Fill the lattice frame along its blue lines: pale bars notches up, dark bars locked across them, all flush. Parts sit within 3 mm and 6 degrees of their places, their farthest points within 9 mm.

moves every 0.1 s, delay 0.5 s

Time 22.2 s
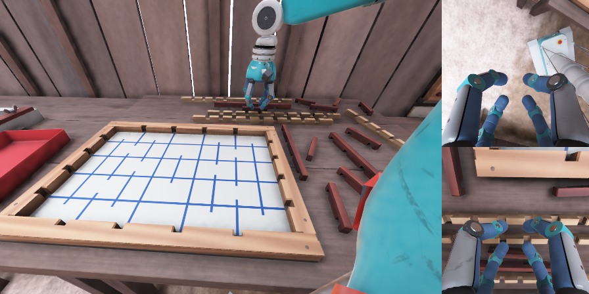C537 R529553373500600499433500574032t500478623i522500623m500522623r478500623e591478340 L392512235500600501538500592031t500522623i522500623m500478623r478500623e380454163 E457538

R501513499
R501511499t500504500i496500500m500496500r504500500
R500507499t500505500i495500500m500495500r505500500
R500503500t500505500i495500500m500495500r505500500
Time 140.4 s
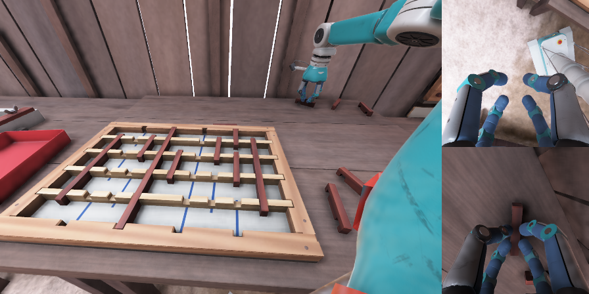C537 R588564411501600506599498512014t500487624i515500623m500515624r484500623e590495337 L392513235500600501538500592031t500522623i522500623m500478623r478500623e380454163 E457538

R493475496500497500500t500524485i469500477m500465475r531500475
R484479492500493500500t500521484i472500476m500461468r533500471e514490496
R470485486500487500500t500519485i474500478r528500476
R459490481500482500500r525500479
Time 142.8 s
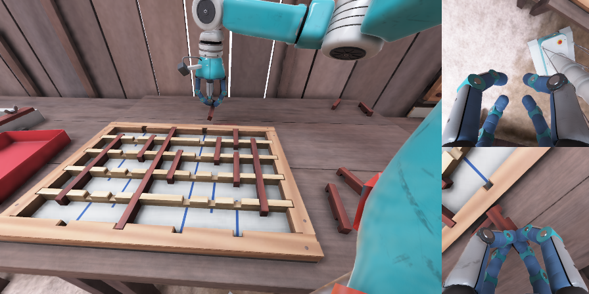C537 R489550367495600502496498600000t500494620i508500620m500505620r484500624e563501341 L392513235500600501538500592031t500522623i522500623m500478623r478500623e380454163 E457538

R452504479500479500500t500517488i476500480m500477480r535500473
R460503482500483501500i477500482m500478483r534500474
R473502487500488501500t500518487i474500479m500476480r536500470
R484502492501493500500
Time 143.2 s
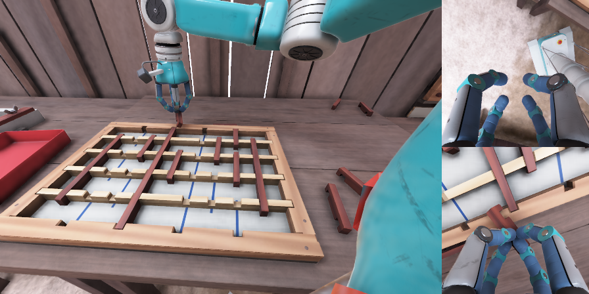C537 R462550355494600499457498590000t500494619i509500620m500504619r484500624e536501338 L392513235500600501538500592031t500522623i522500623m500478623r478500623e380454163 E457538

R494501497501497500500m500475478r527500476
Rt500495504i505500504m500505505r498500503
R501498500t500497504i503500504m500503505r500500503
Rt500499503i501500503
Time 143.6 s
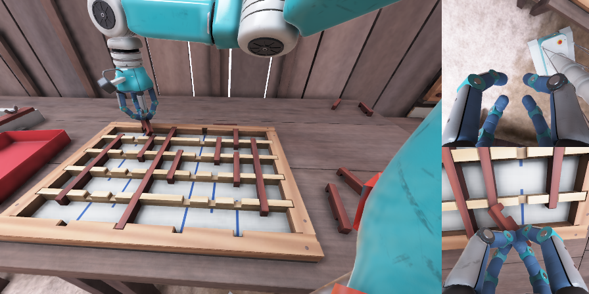C537 R446552348495600497437499578000t500495619i507500619m500503618r493500620e521498332 L392513235500600501538500592031t500522623i522500623m500478623r478500623e380454163 E457538

Rt500503501i497500501m500498502r505500500
Rt500496500i502500500m500506500r497500499
R501495499t500486500i511500500m500515500r488500499
R501490499t500484500i512500499m500516499r487500498
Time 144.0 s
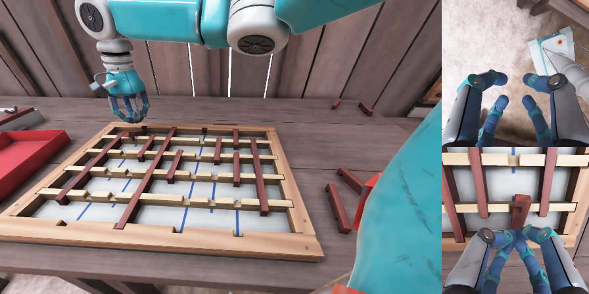C537 R443553347495600498433498575000t500493622i510500622m500506622r490500623e516497329 L392513235500600501538500592031t500522623i522500623m500478623r478500623e380454163 E457538

R500482499i510500500r489500500
R500476499t500495500
R501472499
R501472500r499500500
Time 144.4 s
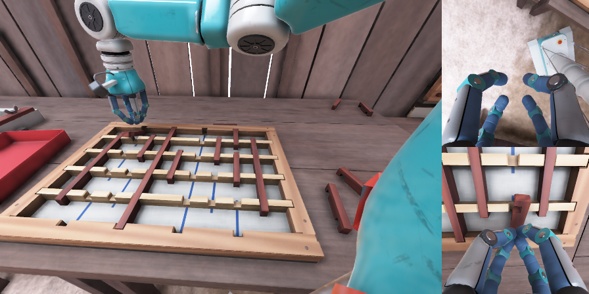C537 R443553347495600498434498575003t500492623i511500623m500508623r490500624e516497329 L392513235500600501538500592031t500522623i522500623m500478623r478500623e380454163 E457538

R501481500e501489505
hold
hold
hold
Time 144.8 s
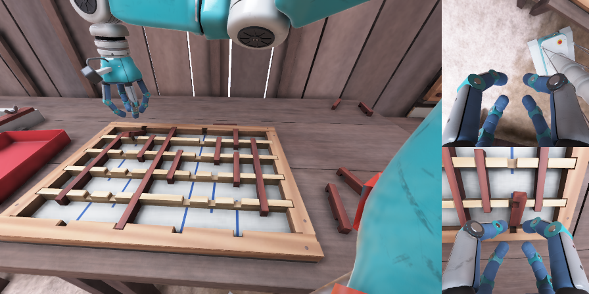C537 R443545347495600498434498575031t500478623i522500623m500522623r478500623e516495331 L392513235500600501538500592031t500522623i522500623m500478623r478500623e380454163 E457538

R508506502
R518512505500502500500
R533511510501504500500
R544507514501505499500
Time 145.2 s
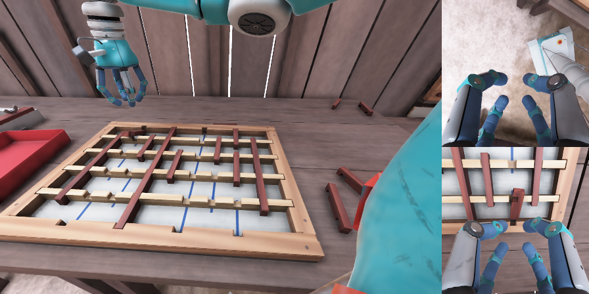C537 R443539347495600498434498575032t500478623i522500623m500523623r477500623e517491333 L392512235500600500538500592031t500522623i522500623m500478623r478500623e380454163 E457538

R553503517501505499500
R557500518501506499500
R559499519502506498500
R560499519502506498500
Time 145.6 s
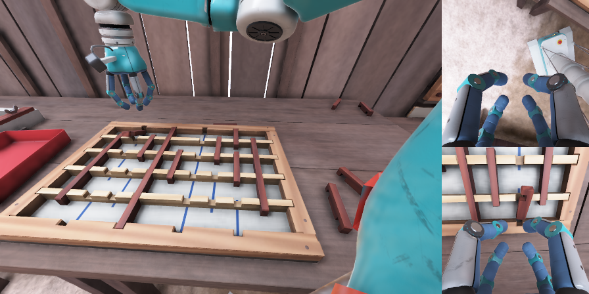C537 R448542349495600498435498576032t500478623i522500623m500523623r477500623e520493334 L392512235500600501538500592031t500522623i522500623m500478623r478500623e380454163 E457538

R559498519502506499500
R559498519501507499500
R558499518501507499500
R558499519502506499500
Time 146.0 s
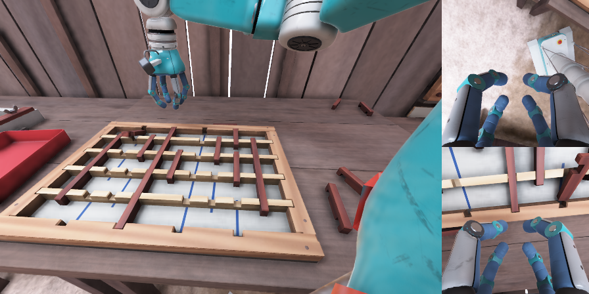C537 R470544356496600501442497581032t500478623i522500623m500523623r477500623e541498340 L392512235500600501538500592031t500522623i522500623m500478623r478500623e380454163 E457538

R558498519502506498500e548484494
R559498519502506498500
R558498519502506499500
R558499519502506499500
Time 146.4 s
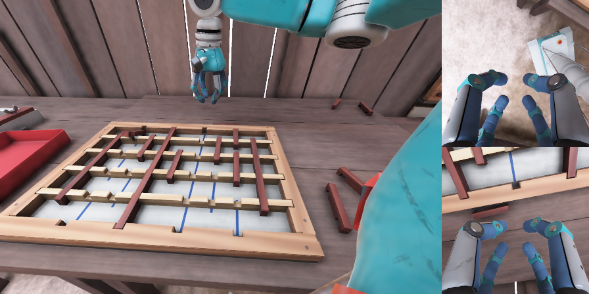C537 R496544365498600503450496586032t500478623i522500623m500523623r477500623e564497343 L392512235500600501538500592031t500522623i522500623m500478623r478500623e380454163 E457538

R558499520502507499500
R558499520502507499500
R559498519502506499500
R558498519502506499500
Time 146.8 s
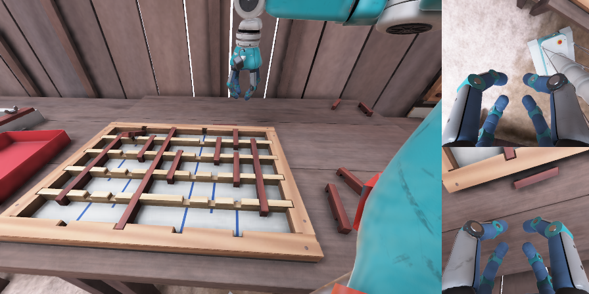C537 R521544374500600507458494590032t500478623i522500623m500523623r477500623e584491340 L392513235500600501538500592031t500522623i522500623m500478623r478500623e380454163 E457538

R558498520502506499500
R558499520503506499500
R558499520503506499500
R558499519502506500500
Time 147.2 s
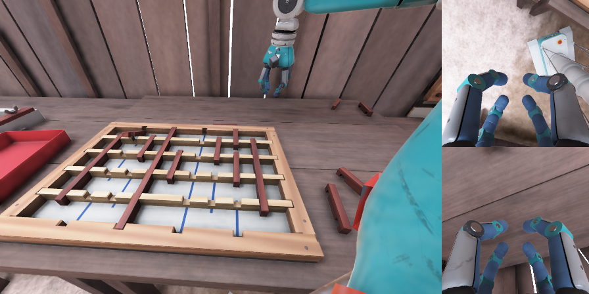C537 R549544383502600510468492594032t500478623i522500623m500523623r477500623e603481333 L392513235500600500538500592031t500522623i522500623m500478623r478500623e380454163 E457538

R558499519502506500500
R559501520503506499500
R559508520503507499500
R557513520503507499500
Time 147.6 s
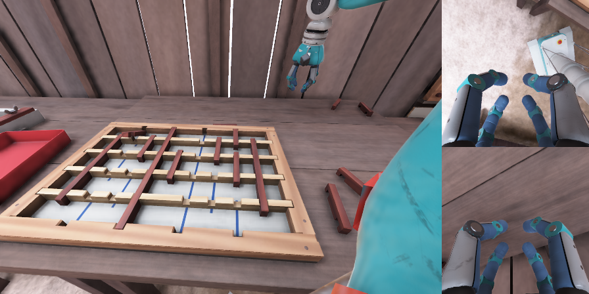C537 R574544392505599513476489597032t500478623i522500623m500523623r477500623e611473327 L392513235500600501538500592031t500522623i522500623m500478623r478500623e380454163 E457538

R551518517502506499500
R543518514502504499500
R530515509502503500500
R518510505
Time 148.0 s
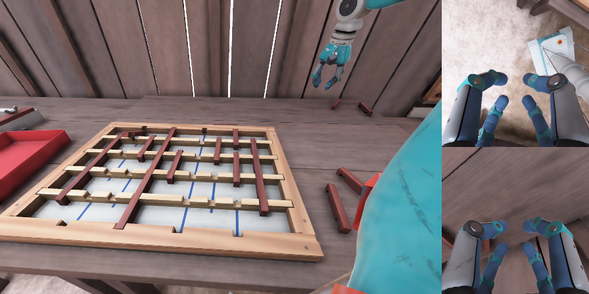C537 R596545400506599515484486598032t500478623i522500623m500523623r477500623e614471325 L392513235500600501538500592031t500522623i522500623m500478623r478500623e380454163 E457538

R509505502501501499500
hold
hold
hold
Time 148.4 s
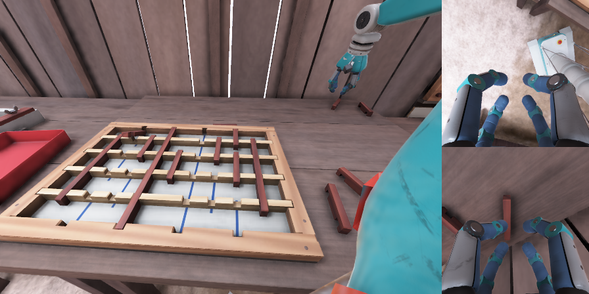C537 R616553406507598517491483598032t500478623i522500623m500523623r477500623e611481327 L392513235500600501538500592031t500522623i522500623m500478623r478500623e380454163 E457538

R500499500
R500500500
R500504499500501501500
R500508498500502501500
